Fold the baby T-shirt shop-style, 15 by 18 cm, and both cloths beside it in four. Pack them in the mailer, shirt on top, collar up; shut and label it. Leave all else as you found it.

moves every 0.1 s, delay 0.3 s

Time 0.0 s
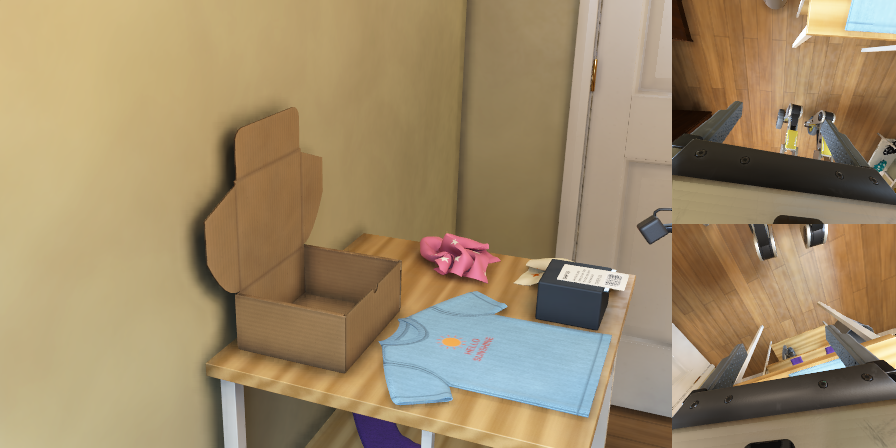C520 R657620521500600500443500418110e718577558 L605612454500600501557500582110e628571387

hold
R500498500 L500498500
R500493500e500493500 L500493500e500493500
R500486500e500486500 L500486500e500485500
R500480500e500480500 L500480500e500481500
R500476500e500479499 L500476500e500479501
R500476500e500479499 L500476500e500479501
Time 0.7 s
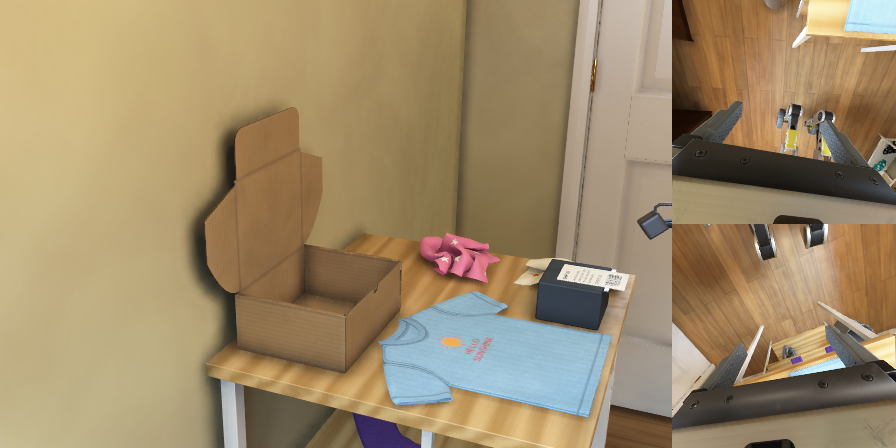C520 R657618521500600500443500418110e718576558 L604610454500600501557500582110e628570387

R500478500e500479499 L500478500e500479501
R500479500e500479500 L500480500e500480500
R500480500e500480500 L500480500e500479500
R500481500e500480500 L500480500e500480500
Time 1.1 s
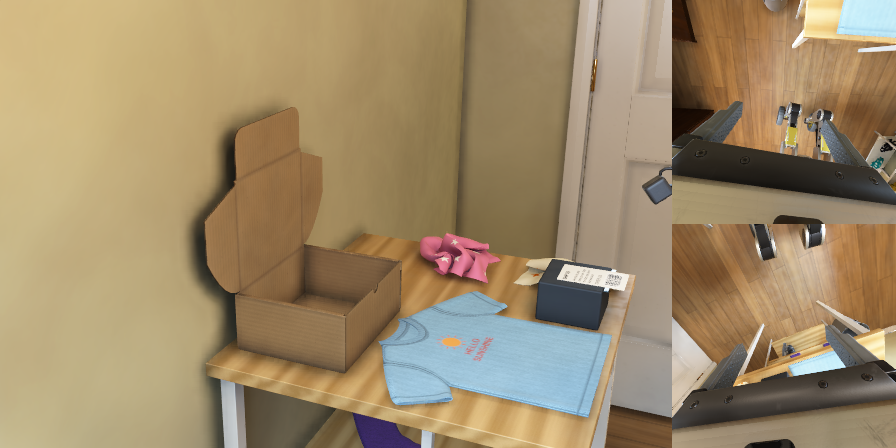C520 R657608521500600500443500418110e718567558 L605600454500600501557500582110e628561387

R500481500e500480500 L500481500e500480500
R500481500e500480500 L500481500e500480500
R500481500e500481500 L500481500e500480500
R500481500e500481500 L500481500e500481500
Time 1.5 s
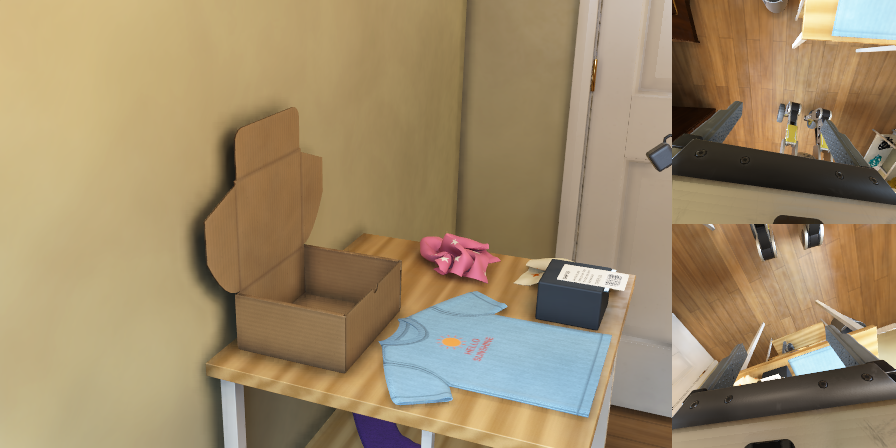C520 R657599521500600500443500418110e718558558 L604591454500600501557500582110e628552387

R500481500e500481500 L500481500e500481500
R500482500e500481501 L500482500e499481500
R500486500e500482502 L500486500e499482498
R500493500e500489501 L500493500e499489499
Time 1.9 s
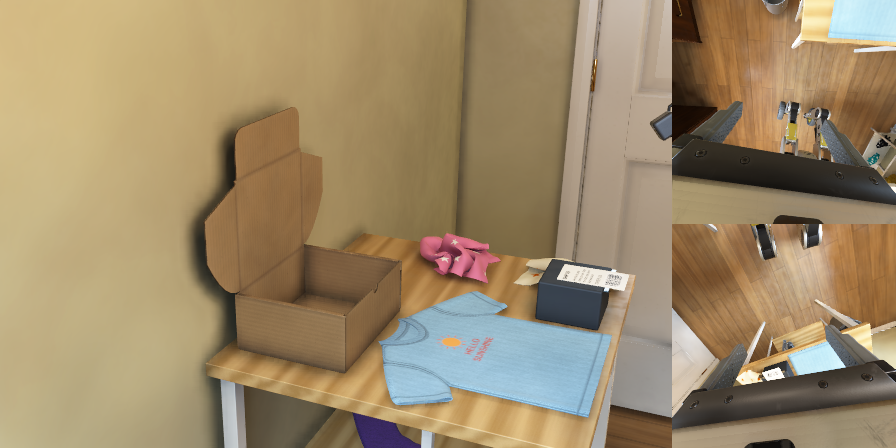C520 R657590521500600500443500418110e718549558 L604582454500600501557500582110e628543387

hold
hold
hold
hold
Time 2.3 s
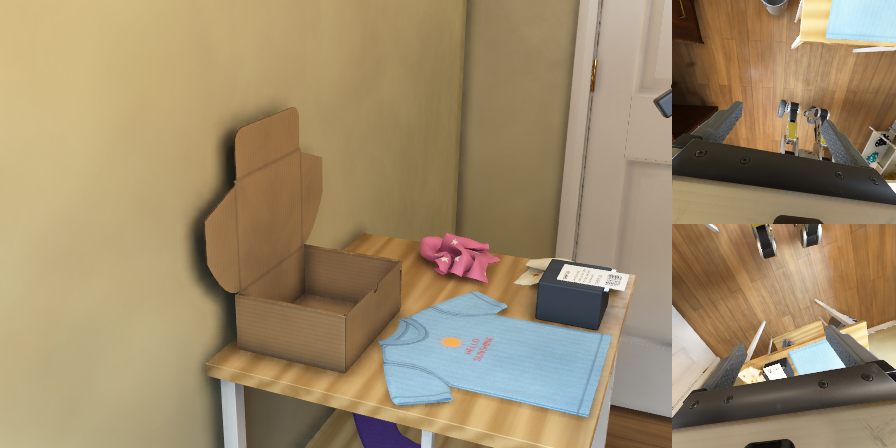C520 R657585521500600500443500418110e718542558 L605577454500600500557500582110e628536387

hold
B500500494
B500500480
B500500462
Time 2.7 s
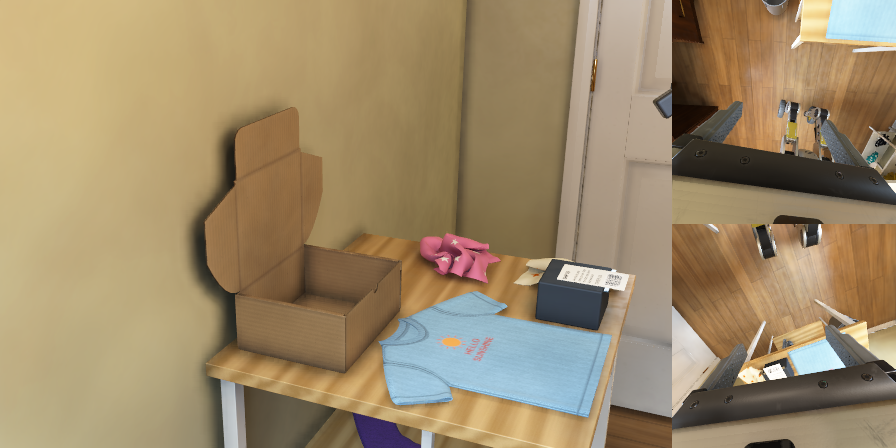C520 R657585521500600500443500418110e718542558 L605577454500600500557500582110e628536387

R501500501 L501500502 B500500449
R501500501 B500500442
B500500443
B500500451
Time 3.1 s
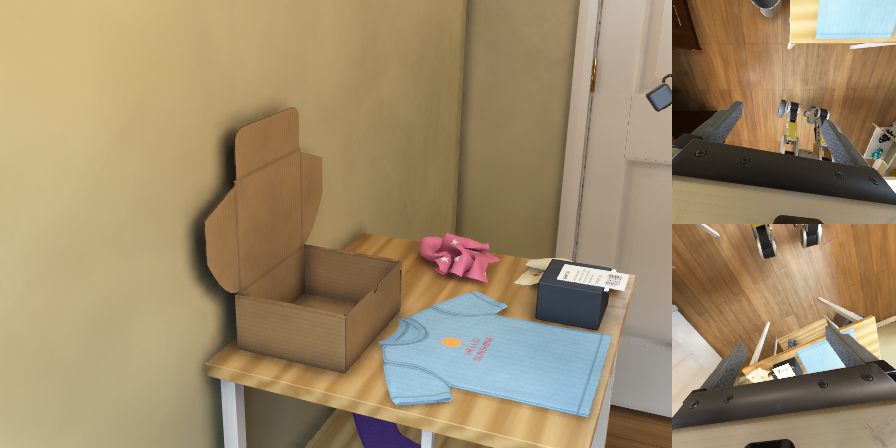C520 R663585526500600500437500422110e724542559 L605577463500600501563500578110e625536393

B500500467
L499500499 B500500485
R499500499 L499500498 B504500498
B513500502
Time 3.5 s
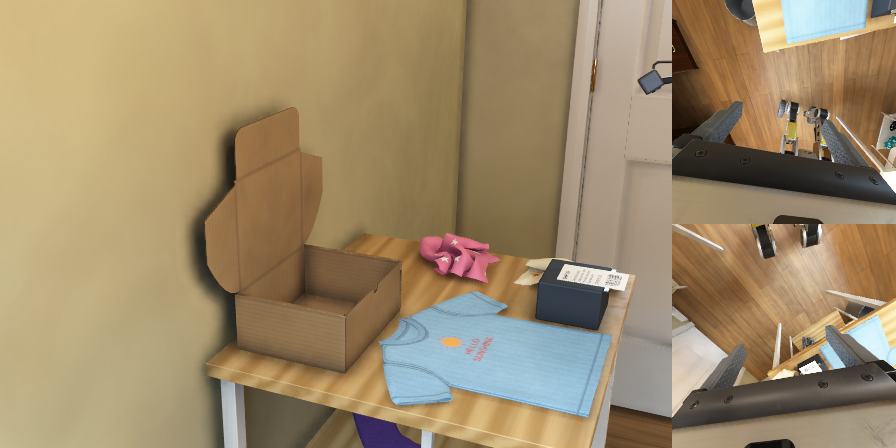C520 R677585536500600500425500433110e743542558 L610577483500600500575500566110e617536411

B523500501
B532500500
B541500500
B548500500
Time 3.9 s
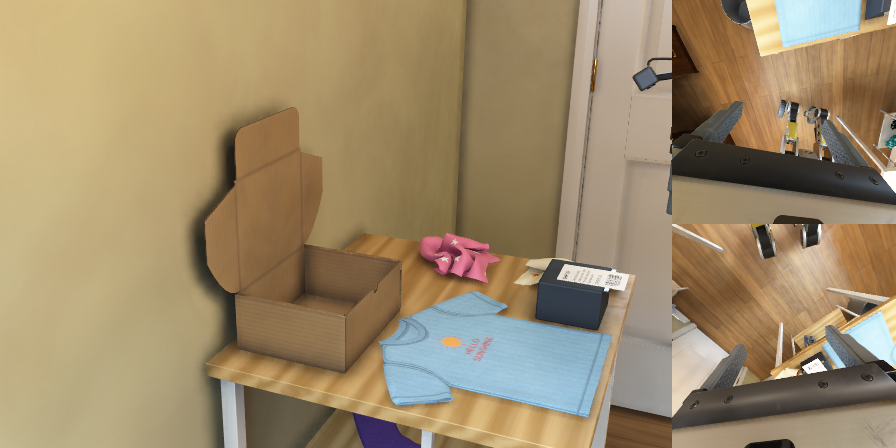C520 R676585538500600500425500434110e744542559 L608577486500600501576500566110e614536415

R499500501 B555500499
B560500499
B564500500
B566500501
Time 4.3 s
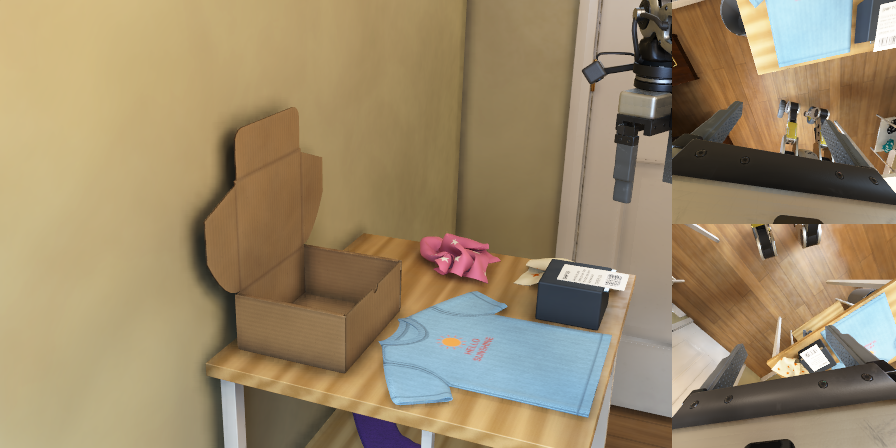C520 R663585553500600500425500434110e733542572 L595577501500600501576500566110e603536428

B567500500
B567500500
B565500500
B561500500
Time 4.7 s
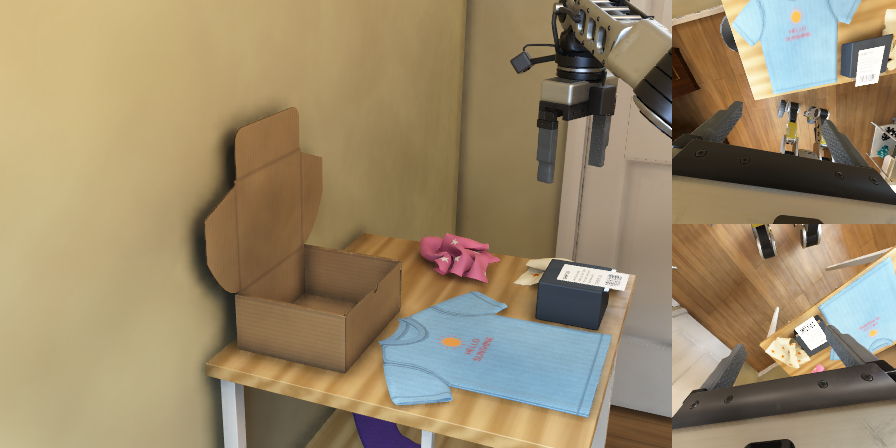C520 R644585575500600500425500434110e715542593 L576577523500600501576500566110e585536449

B557500500
B551500500
B545500500
B537500500
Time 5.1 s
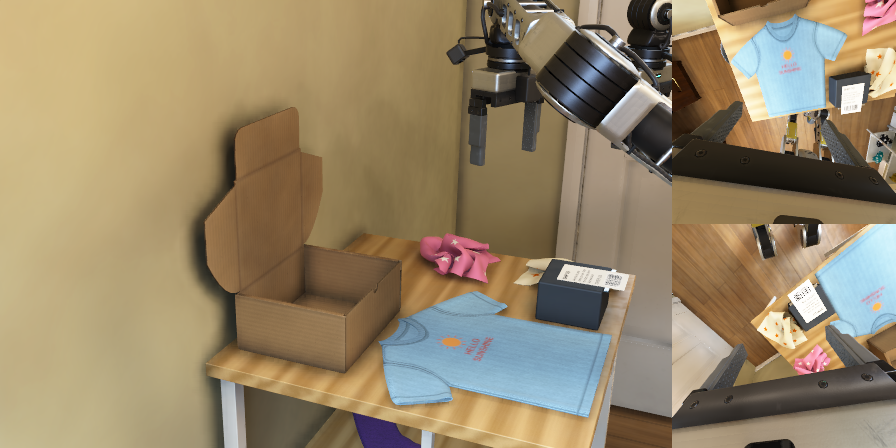C520 R626585596500600500425500434110e696542614 L558577544500600500576500565110e566536471

B528500500
B518500500
B508500500
hold
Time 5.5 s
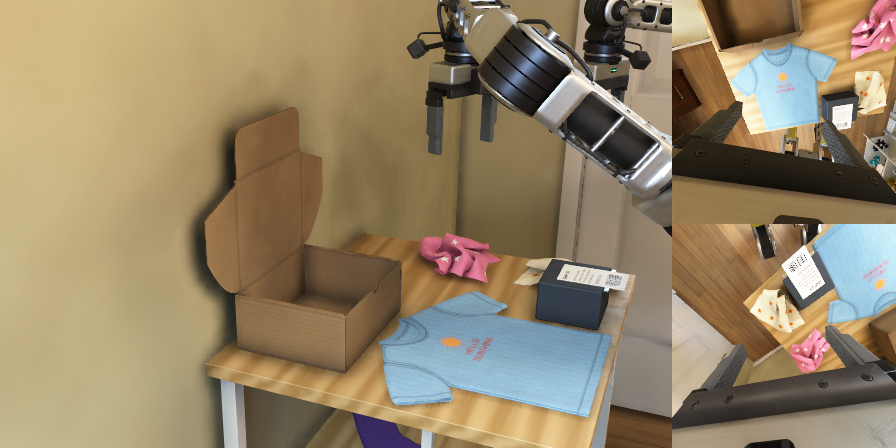C520 R613585610500600500425500434110e682542630 L545578558500600500576500566110e553536486

hold
hold
hold
hold
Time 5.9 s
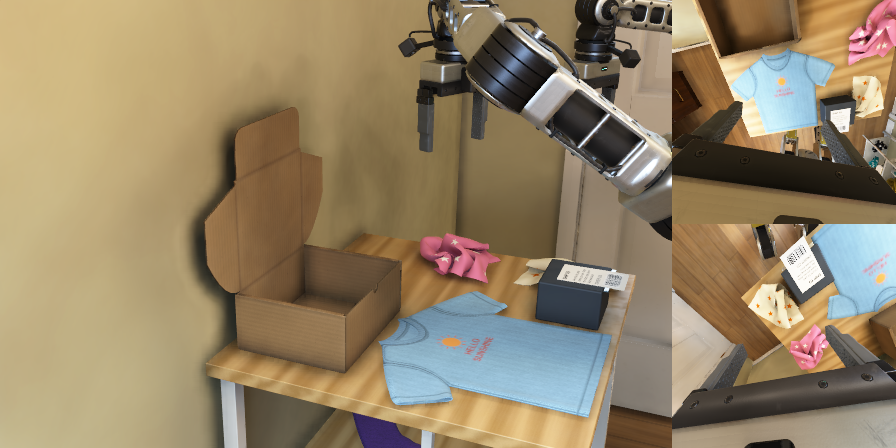C520 R611585612500600500425500434110e679542633 L544577560500600501576500565110e550536490

hold
B500500501
B500500508
B500500518
B500500530
R499500499 B500500541
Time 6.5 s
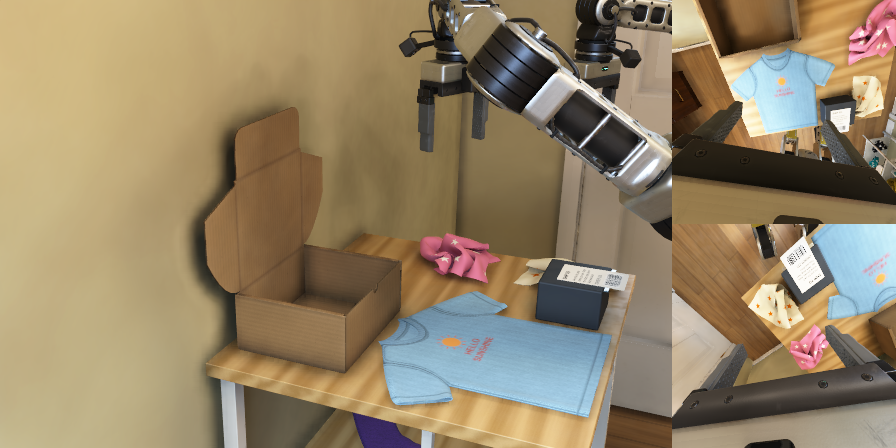C520 R611585612500600500425500434110e679542633 L544577560500600501576500566110e550536490

L500500499 B500500551
B500500559
L500500499 B500500565
L500500499 B500500571
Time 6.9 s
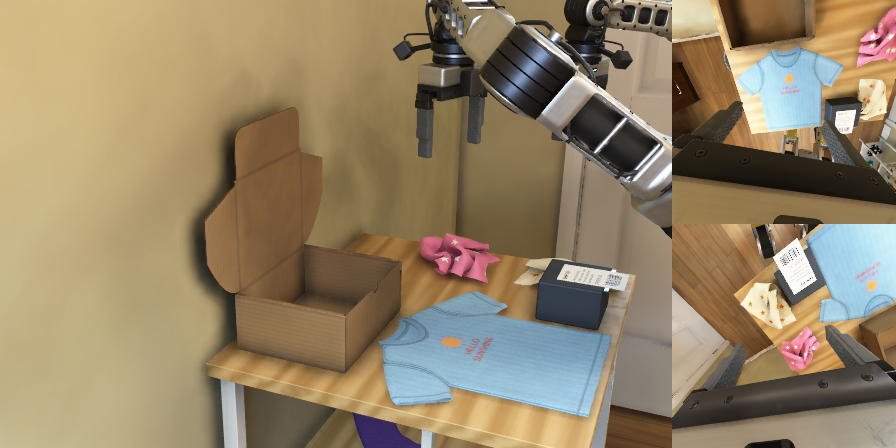C520 R604585608500600500431500428110e670542635 L541577550500600501570500572110e553536480

B500500575
R499500499 B500500577
B500500576
R500500500 B500500575
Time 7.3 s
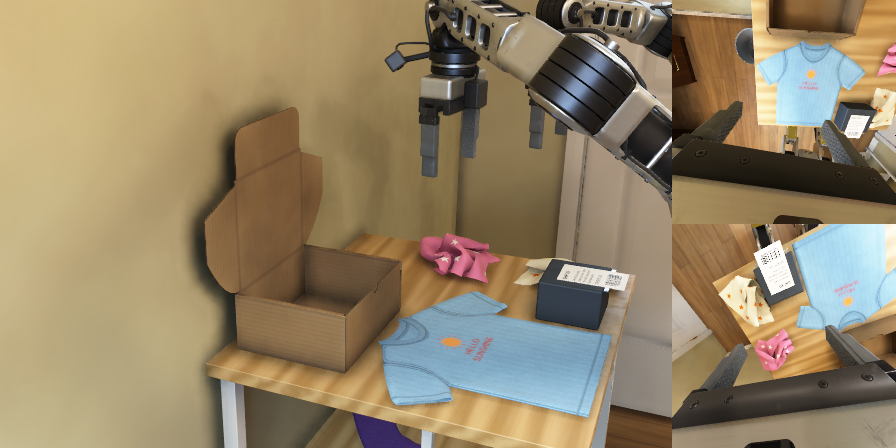C520 R589585595500600500446500416110e648542634 L538577526500600501554500584110e564537460

L500500500 B500500572
B500500567
B500500560
B500500551
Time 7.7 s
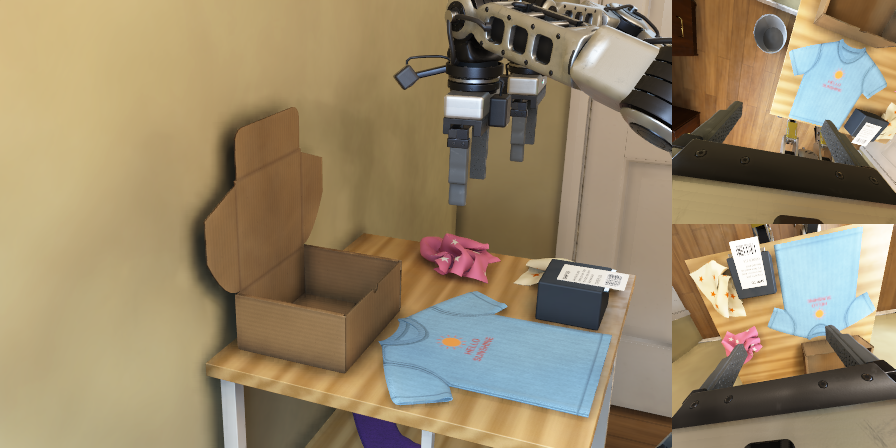C520 R574585576500600500467500406110e622542628 L541577497500600501533500594110e582537439

B500500542
R500500501 L500500501 B500500532
B500500521
R501500501 B500500509
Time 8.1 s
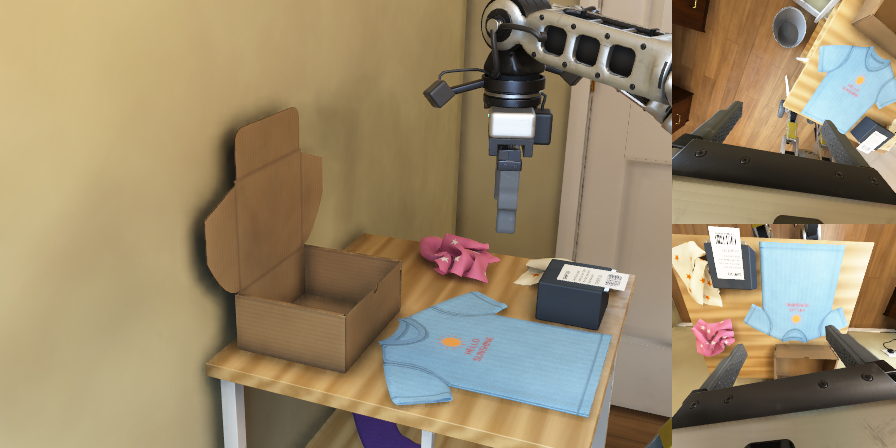C520 R566585559500600500485500401110e604542619 L548577475499600501515500599110e599537426

L499500502
R500500501
hold
hold
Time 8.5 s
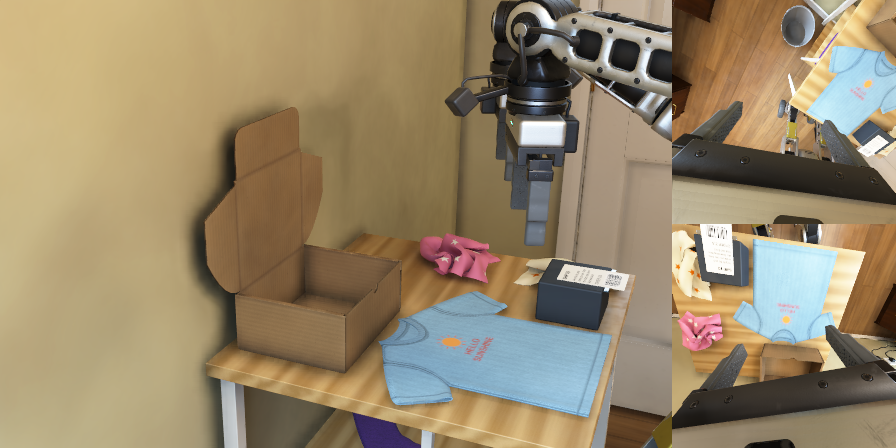C520 R564585552500600500492500400110e597542615 L552577468499600500508500600110e606537422

R493504495500501501496 L505506506500501500496
R486509490500501502488 L511513513500502500488
R478515484501502503500 L516521519500504500500
R473519480501503504493 L519527523500505500493
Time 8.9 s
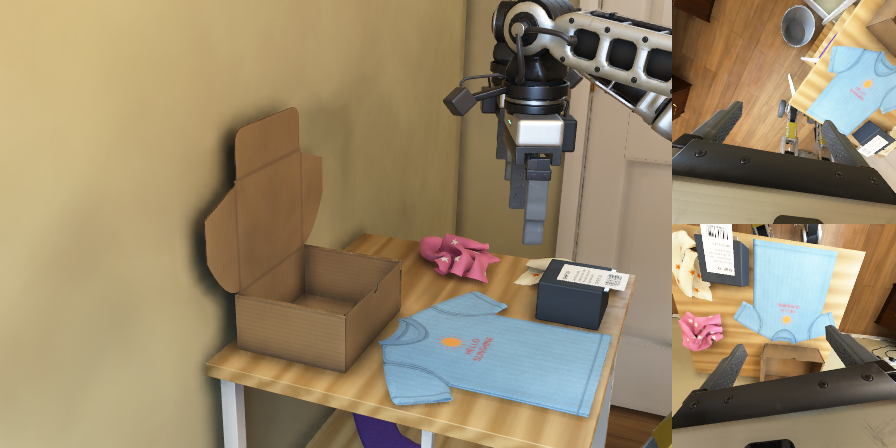C520 R564585553500600500492500400110e598542615 L552577468500600500508500600110e605537422

R472523479501503504500 L521530525500505500500
R472525479500502505492 L521531525500505499492e495500504
R473525480500502505500 L520531523500505499500e494499506
R475526481501503505492 L519531522501505500492e492501506
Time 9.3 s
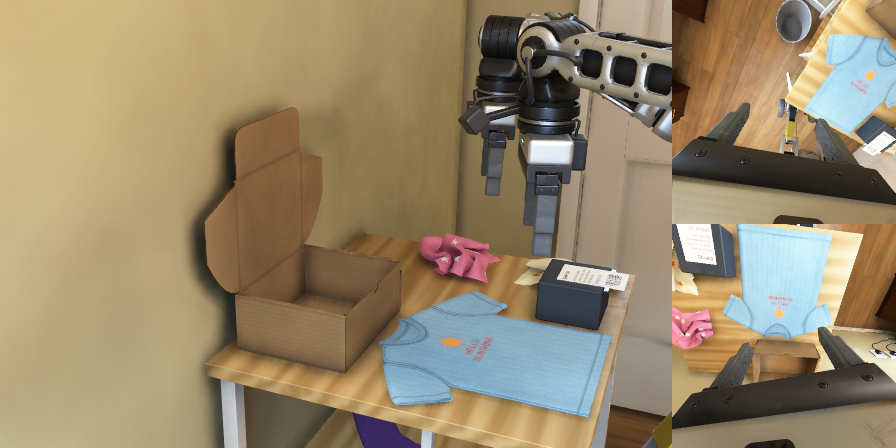C520 R555591546496600501489501401091e592544608 L558586476499600500513500599091e605538422

R476528481501503505500 L518532521501505500500e489502508
R478529482500503505492 L517533520500506500492e487503510
R479530483500503505500 L516534518500506500500e486504512
R480530484500502504493 L516534517501505500493e485504513
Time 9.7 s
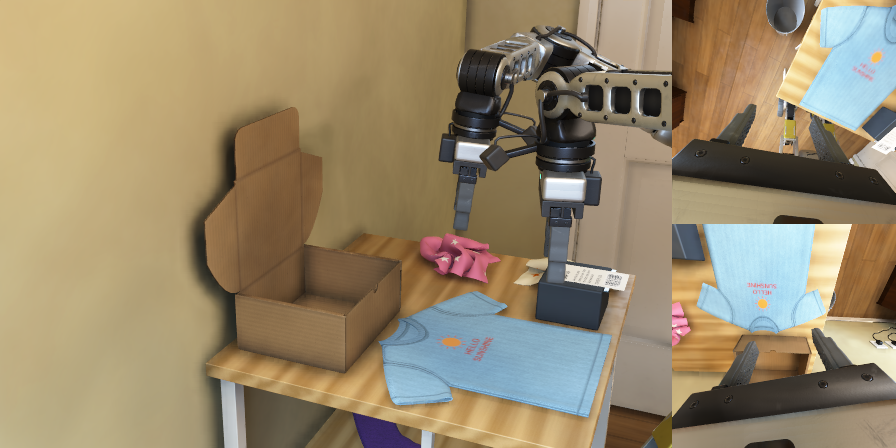C520 R543602538490599502485501401075e586549598 L567600487500600500521500598075e602538424

R482531484500502504500 L515535516501505499500e484504514
R483532485501503505494 L514536515500505499494
R485533486501502504500 L513536514500504500500
R486534486500501503494 L513536513500503500494
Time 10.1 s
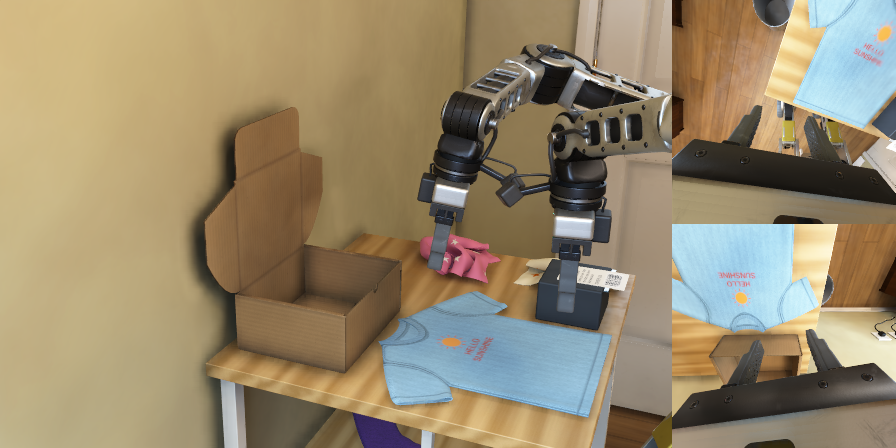C520 R534615530484599504481500402060e582556588 L574615495500600500529500596060e595539429

R487537487500501502500 L512538512500503500500
R488539487500502502495 L511539511501503501495
R489540488500501503500 L510540509501503500500
R491540489500501502497 L509539509500504500497e480529517
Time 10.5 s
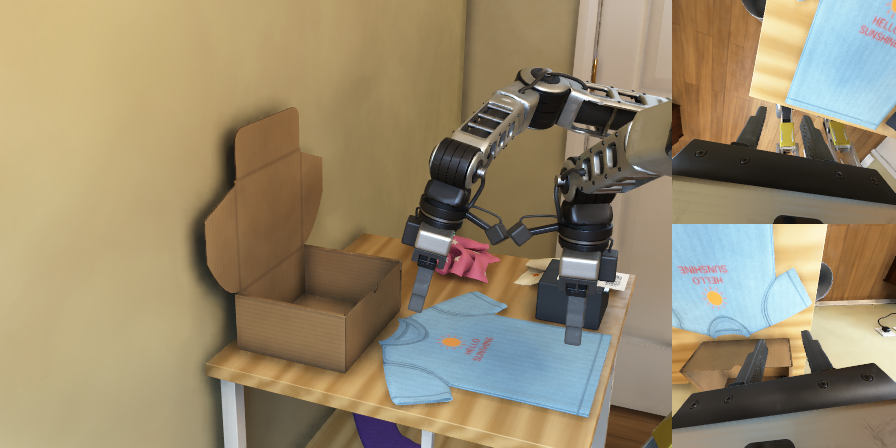C520 R527630523479598505478500402048e579564579 L580631501500600500535500594048e587543438

R493533492500501502500 L507532507e484528512
R495524494 L505522504500502500500e490522506
R498512497 L503511502e495513501
hold
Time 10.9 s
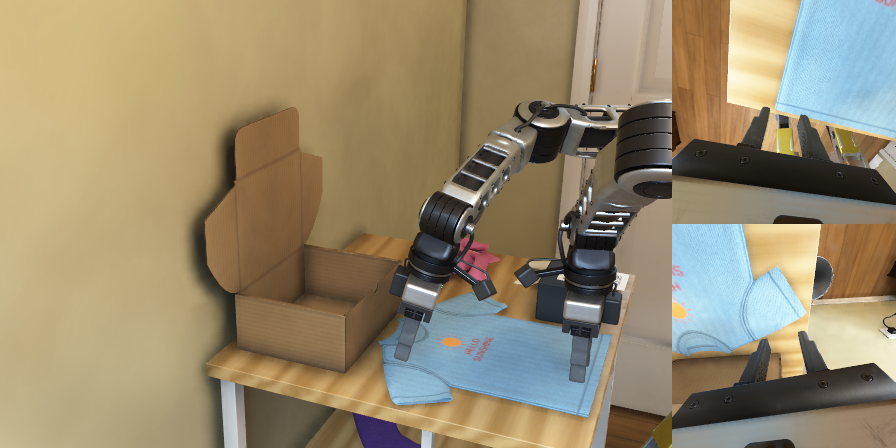C520 R522648518476597506476500403040e579576570 L585649506500600500540500592040e578552448

hold
hold
R500502500 L500502500
R500505500 L500505500
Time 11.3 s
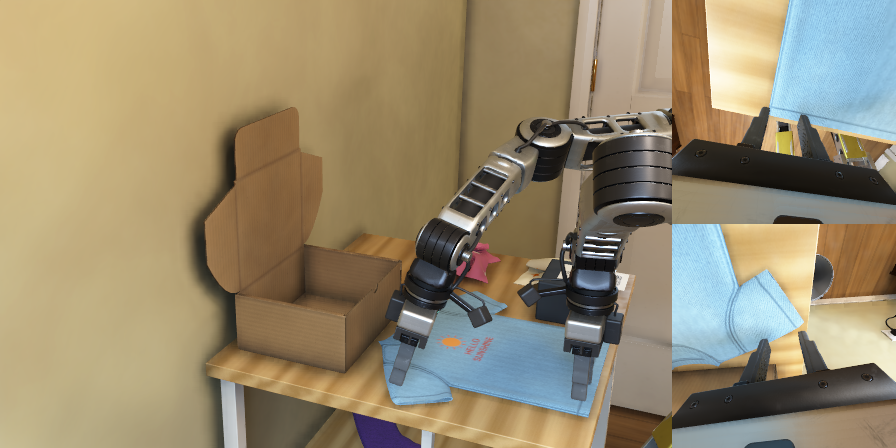C520 R521654517475597506475500403040e579581566 L586655507500600500541500591040e575559449

R501509500 L500509501
R501510500 L500511501e496513498
R501511500 L500511500e497517496
R501511500 L500511500e497514497
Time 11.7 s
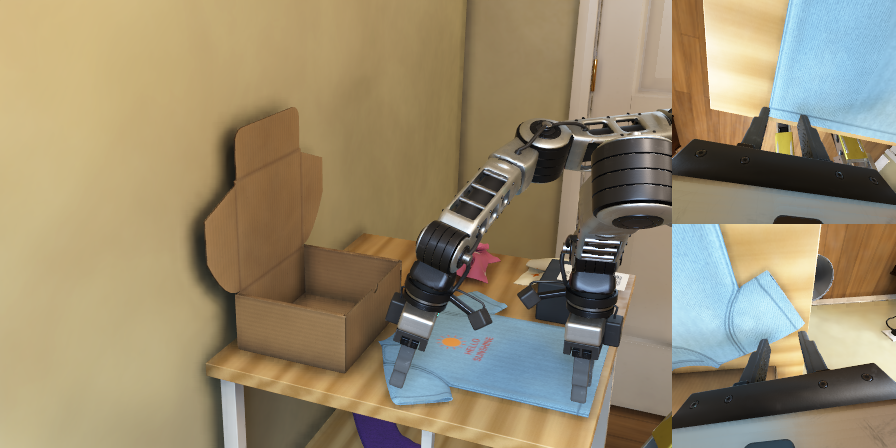C520 R521656517475597506475500403040e579582566 L586656507500600500541500591040e575559450

R501509500 L500509501e498511501
R500506500 L500506501
L501503500
hold
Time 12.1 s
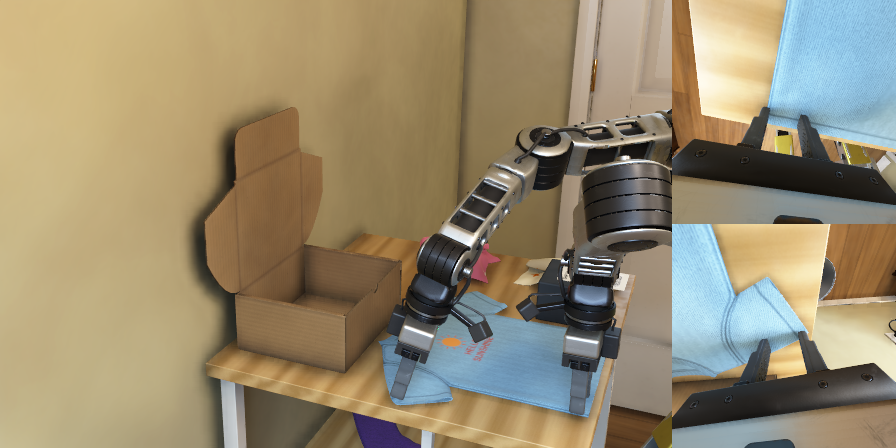C520 R522660517475597506475500403040e580584566 L586661507501600500541500591040e573566449

hold
R500502500 L500503500500500500500
R500503500 L500504500
R500504500 L501505500
R500505500 L501506499
hold
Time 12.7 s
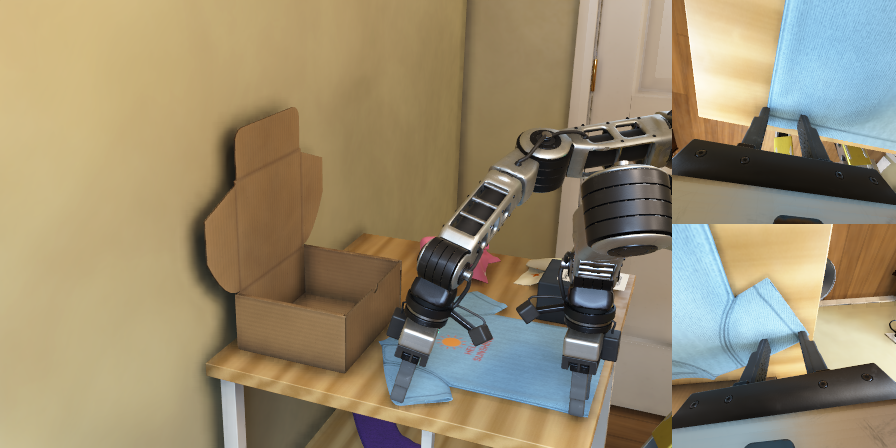C520 R522661517475597506475500403040e580585566 L586662508500600500542500591040e573567449

L500506499
hold
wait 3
R500503500 L500504499
R500502500500500500492 L500502499499500500493
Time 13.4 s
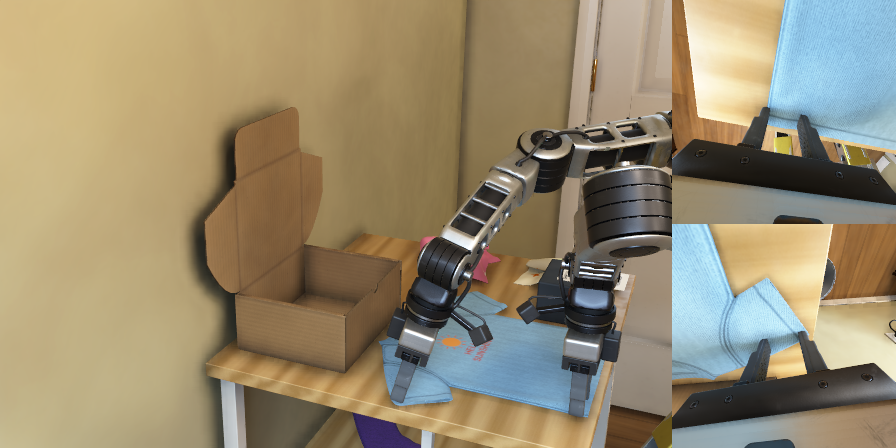C520 R522661517475597506475500403040e580585565 L586662508500600501542499591039e573567449

hold
R500502500
L500502499
R500502500500500499495 L500502499499499500494
hold
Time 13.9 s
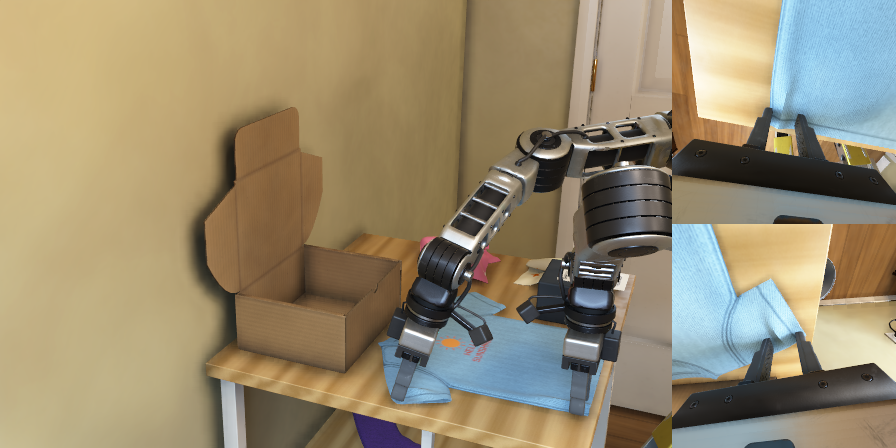C520 R522661517474596506475499403033e580585566 L586662508500600501542499591033e573567449

hold
hold
R500502500500500500492 L500502499500500500492
hold
hold
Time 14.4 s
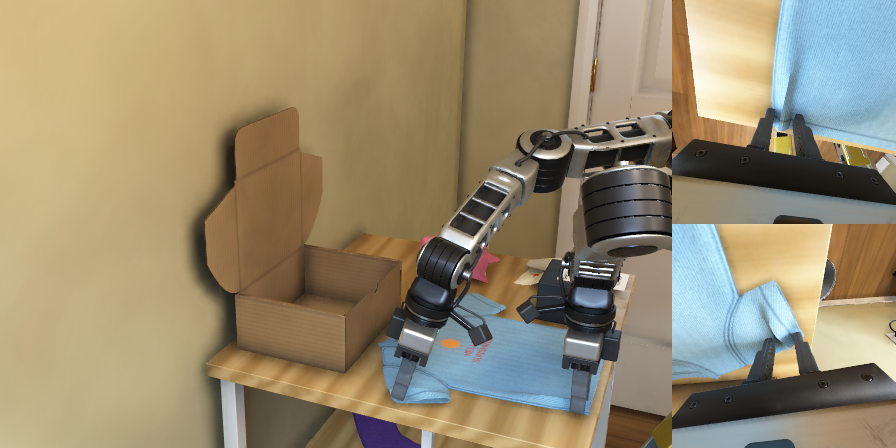C520 R522661517475597506475500403028e580585565 L586662508500600500541500591027e573567449

hold
R500502500500500500493 L500502499499500500493
hold
hold
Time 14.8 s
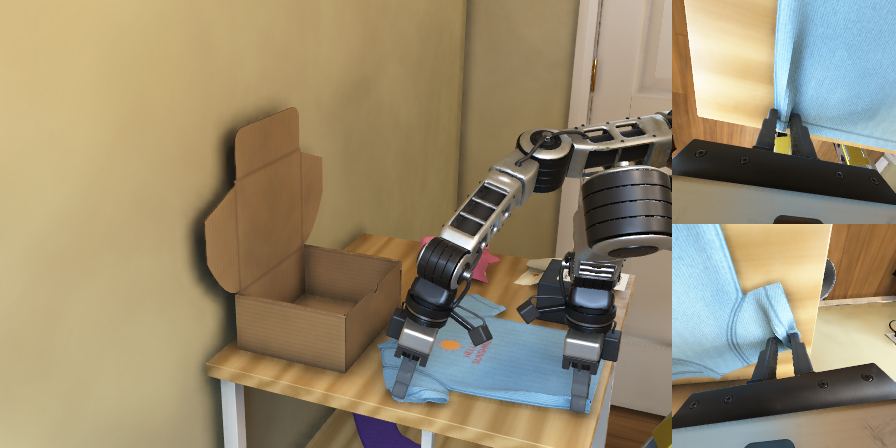C520 R522661517475597506475500403020e580585565 L586662508500600501541499591019e573567449

hold
R500502500501500500495 L500502499500500500495
hold
hold
hold
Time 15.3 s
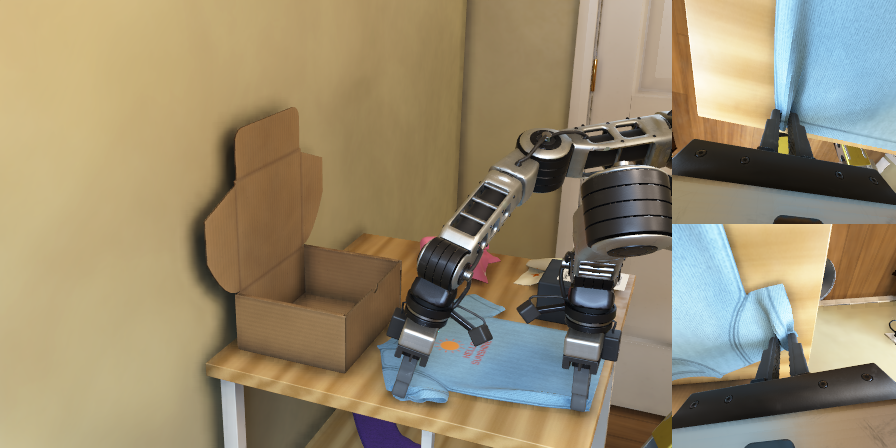C520 R522661517475597506475500403013e580585565 L586662508500600500541500591012e573567449

R500502500500500500495
hold
hold
hold
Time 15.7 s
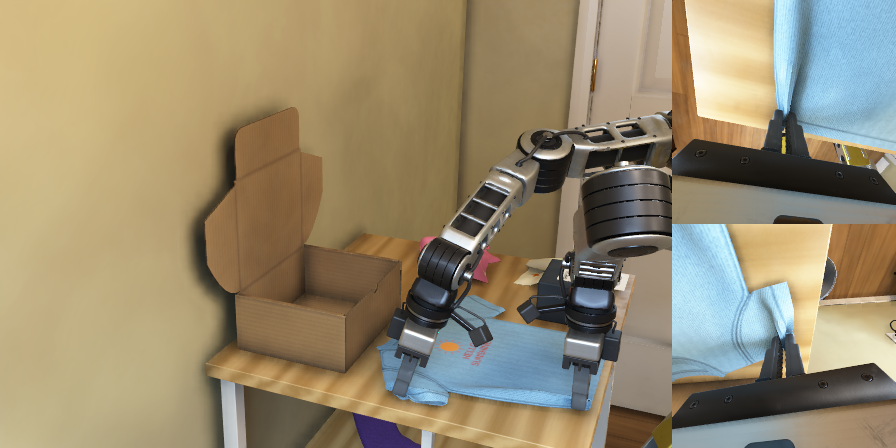C520 R522661517474596507475500403007e580585565 L586662508500600501541499591006e573567449

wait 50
R501495502499500500500 L500501499
R502488505 L500500498
R502479507499500501500 L499498497
R504473508498501501500 L499495497
R503470507498501502500e499473518 L499491497500500500495
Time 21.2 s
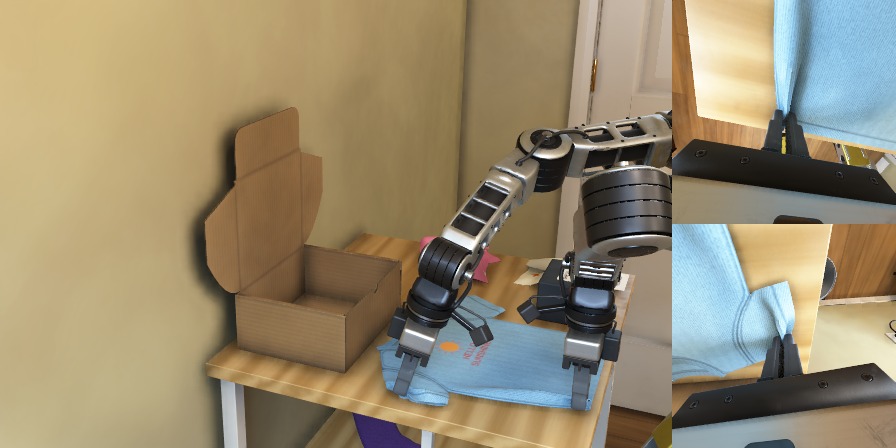C520 R522661517474596506475500403004e579584566 L586662508500600501541499591006e573567449

R503470506499500502500 L499489496
R502470504499500501500 L498488496
R501470502498500501500 L498487496
R500470501498500502500 L497484495
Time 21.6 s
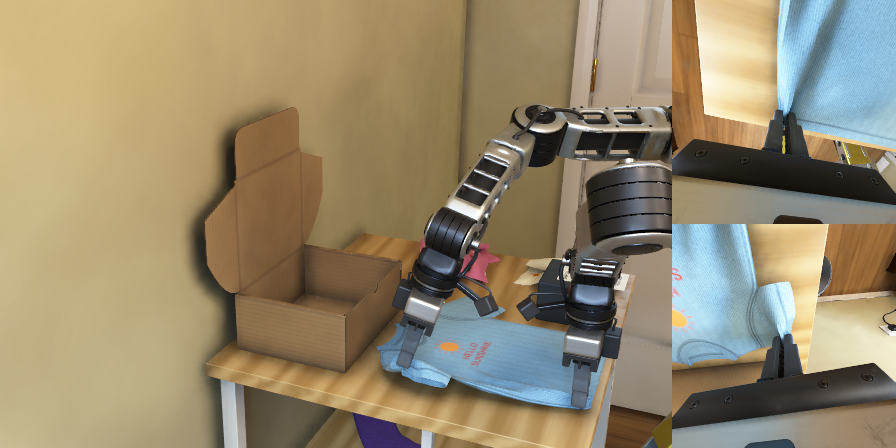C520 R523650520472596504475497403004e578575574 L586659507500600500541500591003e574565447

R500469500498500502500 L498481494
R500469500 L498478494499500499500
R500469499498500501500 L497475493e511483489
R500470499498500502500 L496472493e513482486
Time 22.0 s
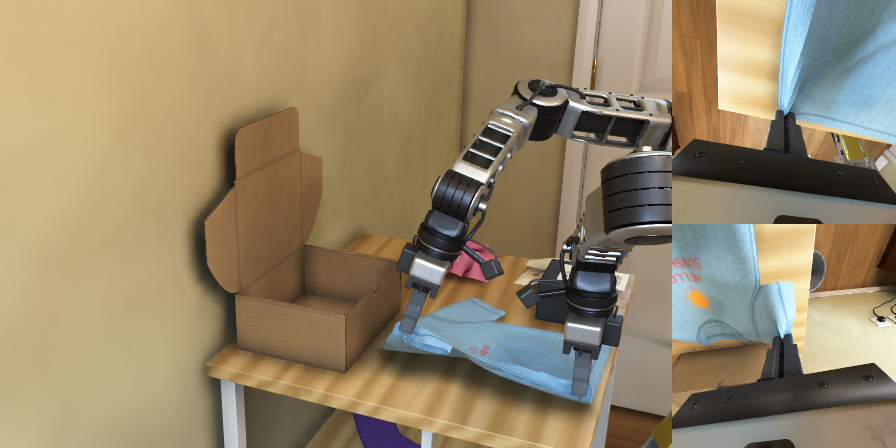C520 R524636521469595502475494403004e579566579 L585653505500600501541500591003e576561443

R500469499498500502500 L496470493e514484484
R499469499498501502500 L497469492e515485484
R499469499498501502500 L497468492e515487485
R499470499498500502500 L497468493500500500500e515488486
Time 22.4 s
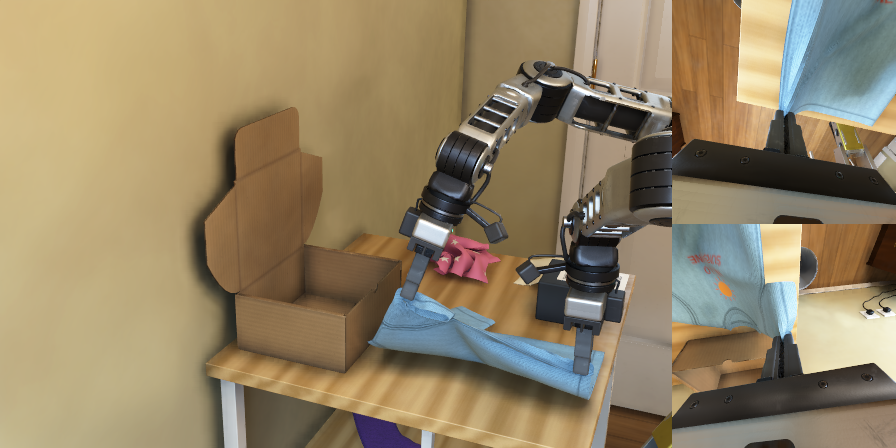C520 R524622521467594499475491403004e580560581 L584642502500600500541500591003e581554438

R500469499498500502500 L496469493e515489488
R500469499 L496471493e514491489
R499469498498500501500 L497471494e513492491
R499470497497500501500 L497471494e512492492
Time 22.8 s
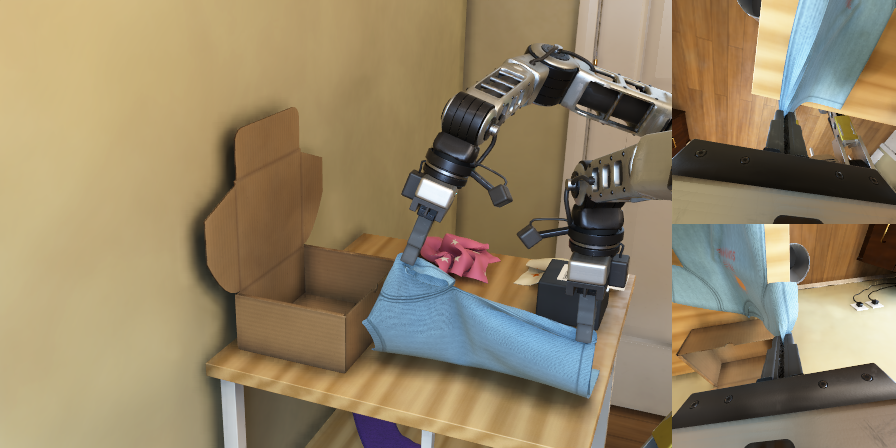C520 R524609520464593496475487404004e582553583 L582628498500600500541500591003e588548431

R499470498497500502500 L497471495e511492493
R499470497498500502500 L497471495e510493494
R498469497498500501500 L498471494e511493494
R498470496498500501500 L498470494
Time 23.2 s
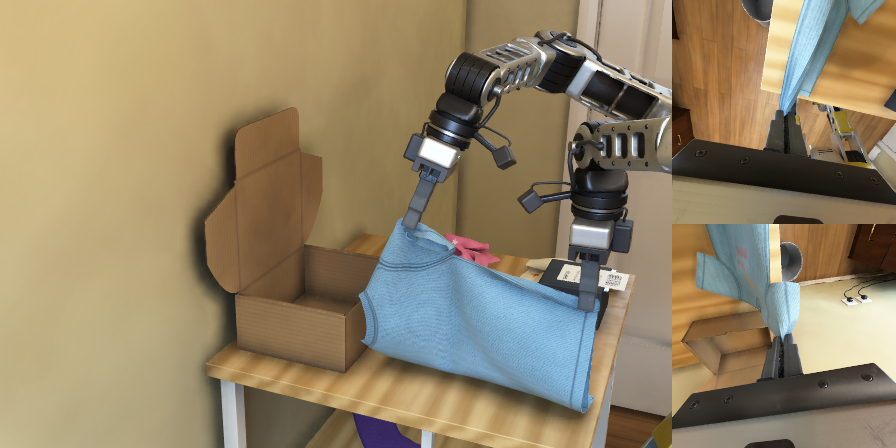C520 R523595519463593494475483405004e585548582 L581615495500600500541500591003e594545426

R498470495498500502500 L497470495
R498470495498501502500 L497470495
R498469496498501501500 L497470495
R498470495498500501500 L498470495
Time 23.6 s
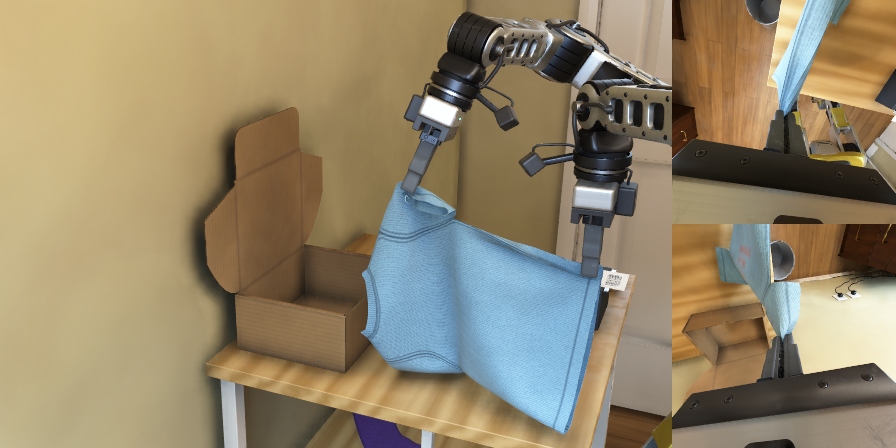C520 R523581518461592491476480405004e587544580 L580602493500600500541500591003e599542423

R498471495497500502500 L498471495e508491500
R498476496 L498476496
R499483497499500501500 L498483498
R499492498 L499491499
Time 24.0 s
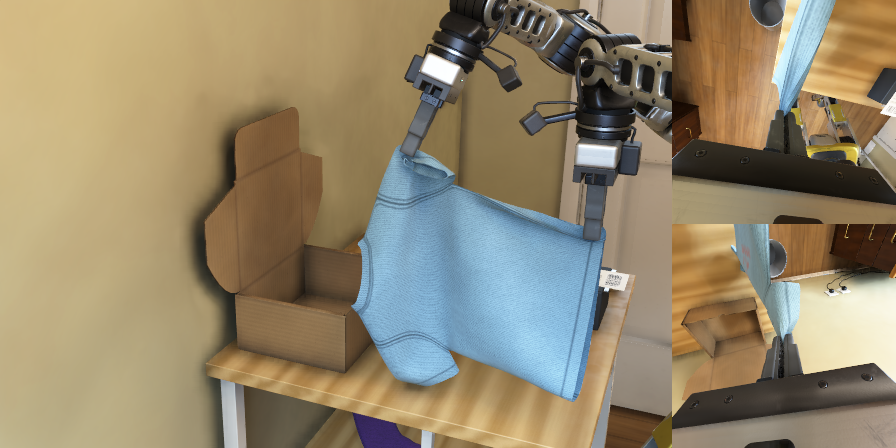C520 R522568516459590488476477406004e589540575 L579588490500600500541500591003e602539423

hold
L500500500
hold
hold
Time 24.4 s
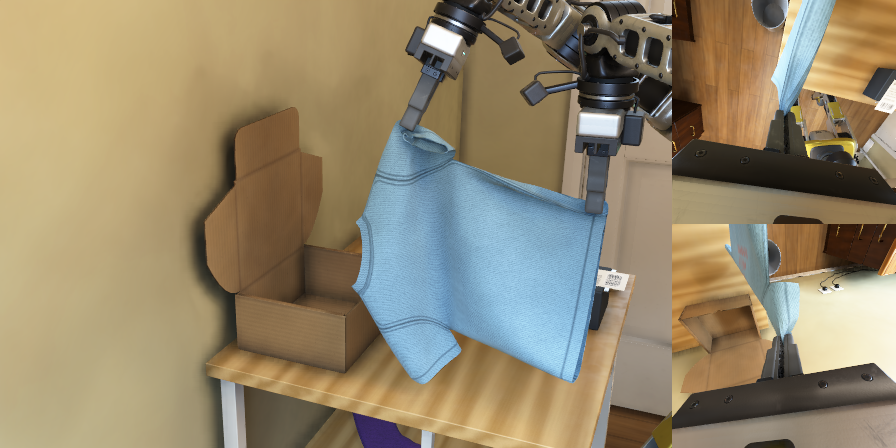C520 R521560515458590486476474406004e591538571 L578580489500600500541500591003e604537423

hold
hold
hold
hold
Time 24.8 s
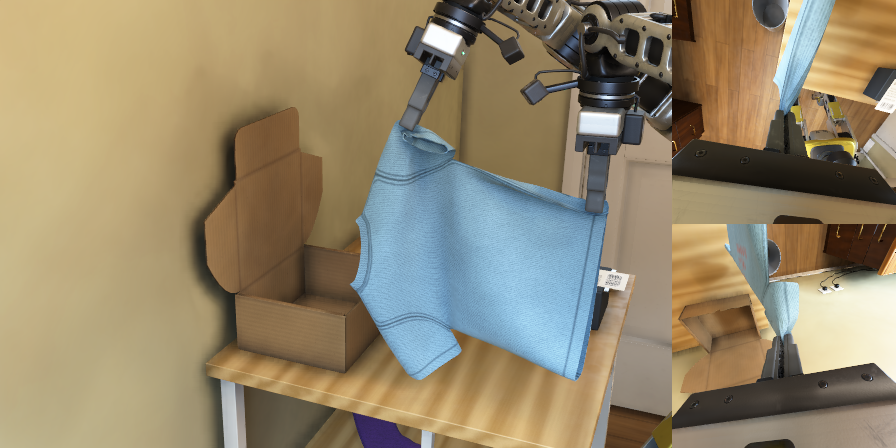C520 R521560515458590486476474406004e591538571 L578580489500600500541500591003e604537423

hold
hold
hold
hold
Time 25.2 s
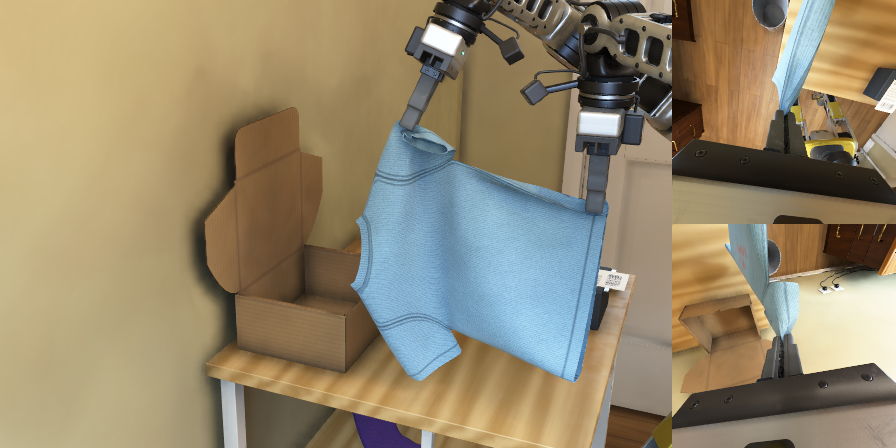C520 R521560515458590486476474406004e591538571 L578580489500600500541500591003e604537423

hold
hold
hold
hold
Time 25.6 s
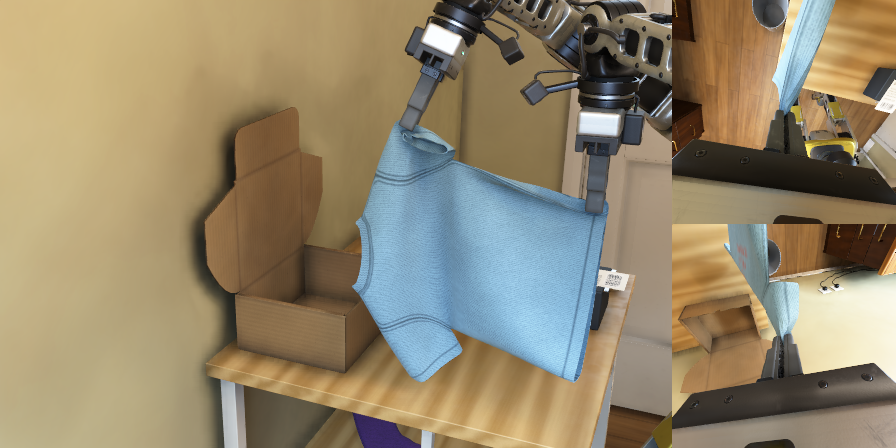C520 R521560515458590486476474406004e591538571 L578580489500600500541500591003e604537423

hold
hold
R500505500500500499500 L501506500
R501512501501500499500 L502513501
R500517502502500499500 L502517503
